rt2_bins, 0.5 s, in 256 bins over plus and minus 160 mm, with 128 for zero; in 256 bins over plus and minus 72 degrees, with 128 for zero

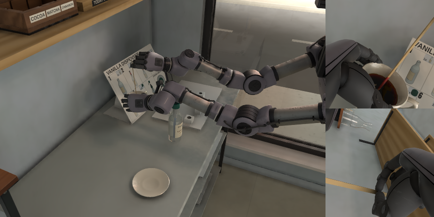R 845 13 1146, 100 0 -6, 4 86 51, 0, tips 15 37 109, 21 51 109, 5 45 65, -12 42 57, -28 39 52. L 815 40 996, 31 -80 -51, -94 -34 -3, 84, tips 15 3 125, 25 -98 126, 5 -94 126, -15 -91 121, -37 -90 109. Base. Camera 389 1059 1694, 24 -79 -57, -96 -29 0

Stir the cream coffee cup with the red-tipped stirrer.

0 129 116 114 128 128 128 254 128 128 128 128 128 128 128 128 128 128 128 128 128 128 128 126 128 129 128 128 128 71 128 128 128 128 128 128 128 128 128 128 128 128 128 128 128 128 128 128
